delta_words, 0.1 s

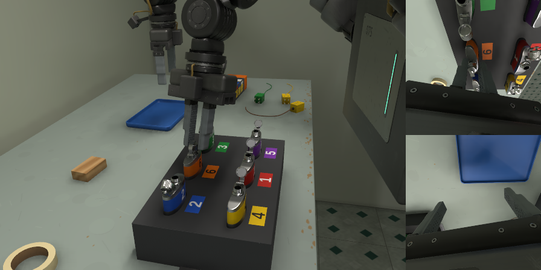R -104 242 925, 0 100 0, 13 0 99, 110. L -22 270 562, -15 97 -21, 83 0 -56, 20. Camera 396, -2 42 91, 100 4 0

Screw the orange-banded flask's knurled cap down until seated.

R away 1 L left 5 away 2 ccw 30 open 10
